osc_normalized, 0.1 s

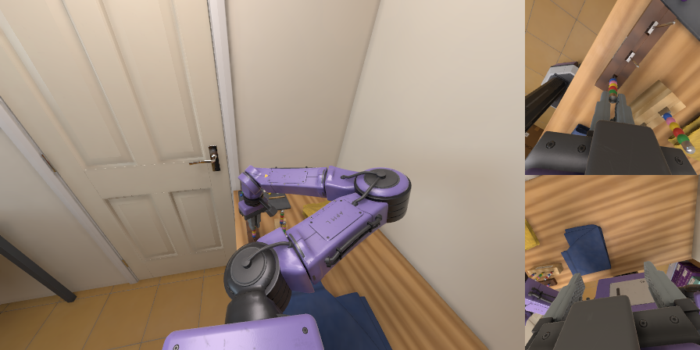R 355 46 496, 0 0 -100, 0 -100 0, 94. L 76 545 112, 0 0 -100, 88 47 0, 12. Base. Head 84 33. Camera 59 89 635, 9 83 -55, 99 -10 0

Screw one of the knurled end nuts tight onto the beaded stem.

[0.000, 0.000, 0.000, 0.000, 0.000, 0.000, -1.00, -0.010, -0.004, 0.000, 0.000, -0.001, -0.283, 0.84, 0.000, 0.000, 0.000, 0.000, 0.000]
